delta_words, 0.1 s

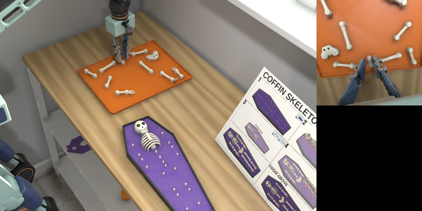R -135 1084 1351, -1 100 0, -74 -1 -67, 24. Base. Camera 1930, 0 71 70, 100 -1 0

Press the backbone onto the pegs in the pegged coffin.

R right 1 down 9 near 3 tipaway 0 B500500500
